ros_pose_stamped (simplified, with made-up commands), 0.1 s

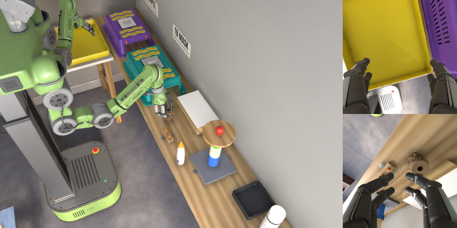R 536 -221 123, 17 -19 -97, 73 69 0, 24, tips 19 -20 147, 18 20 147, -18 20 146, -18 -20 147. L 297 577 159, 14 23 -96, 96 -26 8, 126, tips 18 74 147, 18 -74 147, -18 -74 147, -18 74 147. Base. Camera 161 -1120 1256, 27 59 -76, 91 -41 0
right_pose: {position: {x: 0.5365, y: -0.2214, z: 0.1226}, orientation: {x: 0.392, y: 0.911, z: -0.052, w: 0.115}}
right_gripper: {position: 0.0242}
right_thumb: {thumb_x: 0.0188, thumb_y: -0.0200, thumb_z: 0.1470}
right_index: {index_x: 0.0184, index_y: 0.0202, index_z: 0.1468}
right_middle: {middle_x: -0.0184, middle_y: 0.0199, middle_z: 0.1465}
right_ring: {ring_x: -0.0184, ring_y: -0.0203, ring_z: 0.1466}
left_pose: {position: {x: 0.2974, y: 0.5767, z: 0.1595}, orientation: {x: -0.783, y: -0.607, z: -0.128, w: 0.050}}
left_gripper: {position: 0.1261}
left_thumb: {thumb_x: 0.0184, thumb_y: 0.0740, thumb_z: 0.1466}
left_index: {index_x: 0.0184, index_y: -0.0741, index_z: 0.1465}
left_middle: {middle_x: -0.0184, middle_y: -0.0741, middle_z: 0.1465}
left_ring: {ring_x: -0.0184, ring_y: 0.0741, ring_z: 0.1465}
base: {forward: 0.0000, left: 0.0000, turn_left: 0.000}

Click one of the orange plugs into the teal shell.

right_pose: {position: {x: 0.5319, y: -0.2747, z: 0.1101}, orientation: {x: 0.442, y: 0.886, z: -0.064, w: 0.121}}
right_gripper: {position: 0.0243}
right_index: {index_x: 0.0184, index_y: 0.0201, index_z: 0.1469}
right_middle: {middle_x: -0.0184, middle_y: 0.0200, middle_z: 0.1464}
right_ring: {ring_x: -0.0184, ring_y: -0.0205, ring_z: 0.1465}
left_pose: {position: {x: 0.2975, y: 0.5768, z: 0.1594}, orientation: {x: -0.783, y: -0.606, z: -0.128, w: 0.051}}
